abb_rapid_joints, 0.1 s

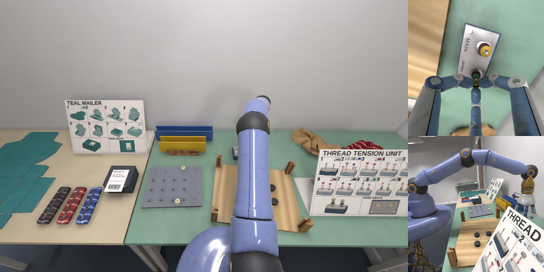R joints 22 63 -23 56 22 66 -9, 580 -329 88, -1 0 -100, 83 -55 -1, 12, tips 0 -14 132, 12 7 133, -12 7 133. Torso joints 581. Base. Camera 19 125 789, 69 -22 -69, -31 -95 0
MoveAbsJ [22.0,62.9,-22.8,55.6,21.9,65.7,-8.8], vmax, fine, tool0;
g_MoveTo 11.7;
Set_thumb [0.0,-13.8,132.5];
Set_index [12.2,6.8,132.5];
Set_middle [-12.0,6.8,132.8];
Set_torso [580.6];
Set_base [0.0,0.0,0.0];

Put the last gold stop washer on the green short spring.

MoveAbsJ [22.1,63.1,-22.8,55.6,22.0,65.3,-8.9], vmax, fine, tool0;
g_MoveTo 0.0;
Set_thumb [0.0,-11.1,130.6];
Set_index [8.2,4.8,130.5];
Set_middle [-7.7,4.4,129.8];
